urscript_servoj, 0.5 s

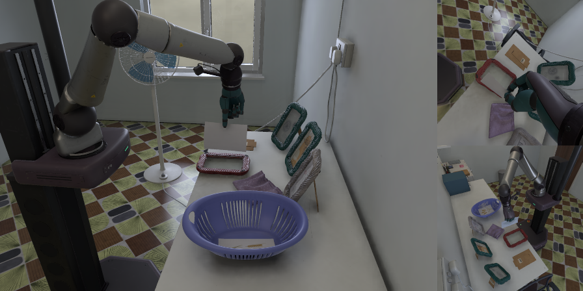R joints 24 42 64 92 -26 60 -50, 483 183 206, 1 -35 -94, -4 94 -35, 0, tips 22 51 120, 21 63 127, 6 44 74, -10 40 66, -21 39 60. Torso joints 667. Camera 602 -779 617, -14 88 -45, 99 14 -2
servoj([0.4158, 0.7298, 1.1114, 1.6045, -0.4469, 1.0547, -0.8784])
rq_move(255)
set_thumb([0.022, 0.051, 0.120])
set_index([0.021, 0.063, 0.127])
set_middle([0.006, 0.044, 0.074])
set_ring([-0.010, 0.040, 0.066])
set_little([-0.021, 0.039, 0.060])
set_torso([0.667])

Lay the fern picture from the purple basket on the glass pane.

servoj([0.1090, 0.7814, 0.9624, 1.5651, -0.5938, 1.0490, -0.6240])
set_thumb([0.022, 0.054, 0.119])
set_index([0.021, 0.060, 0.126])
set_middle([0.006, 0.044, 0.075])
set_ring([-0.010, 0.040, 0.067])
